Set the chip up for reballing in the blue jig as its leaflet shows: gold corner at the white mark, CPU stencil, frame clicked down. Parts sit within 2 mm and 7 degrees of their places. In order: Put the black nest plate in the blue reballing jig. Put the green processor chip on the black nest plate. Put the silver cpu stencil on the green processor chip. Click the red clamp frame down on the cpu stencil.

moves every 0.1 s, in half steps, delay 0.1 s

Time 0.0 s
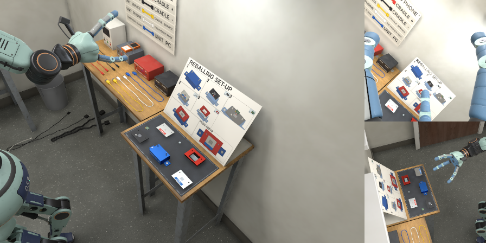C545 R450608452552507585584481450142t500418647i571541647m429541647e344559384

hold
B505500500
B518500500
B534500500
B544500500
B542500500
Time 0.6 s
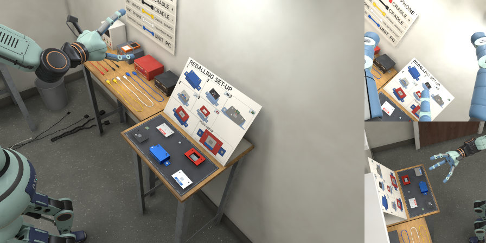C545 R459608455552507585584481450142t500418647i571541647m429541647e351559386

B532500500
B516500500
hold
hold
hold
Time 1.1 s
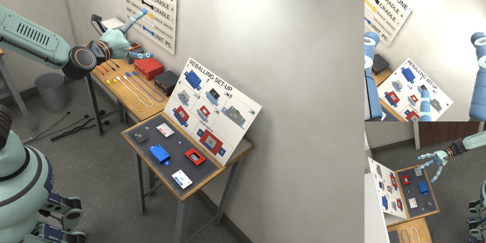C545 R470608459552507585585481450142t500418647i571541647m429541647e365559391

hold
hold
hold
hold
R500510500494494502500t500509500i492495500m508495500
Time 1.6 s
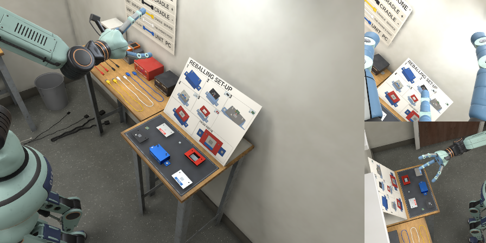C545 R470608459552507585584481450142t500418647i571541647m429541647e364559390

R502524498484484505500t500512500i490494500m510494500
R504548496469470512500t500511500i490495500m509495500
R506568496455456514500t500508499i491495499m509495499
R508586495446444518500t500506500i491495500m509495500
R509598493444442520500t500505500i491494500m509495500
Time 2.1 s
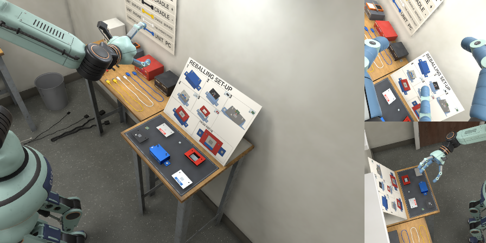C545 R470621458526535590596479480117t500433647i557533647m443533647e373560392

R507604493455454510500t500506500i490494500m510494500
R502604494468466499500t500507500i490494500m510494500
R498606494477476490500t500508500i490495500m510494500
R498604494485484485500t500508500i496498500m504498500
R498606494487488485500t500508500i496498500m504498500
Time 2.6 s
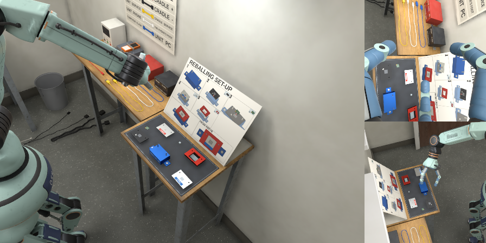C545 R470651456496564577596482521088t500443647i543525647m457525647e397566396

R500606494485488485500t500508500
R500604494477486484500t500499500i496497499m504497499
R498604496467486485500t500512499i481489496m519489496
R496604498453486486500t500505499i495497499m505497499
R498604500439486487500t500517498i486492497m514492497
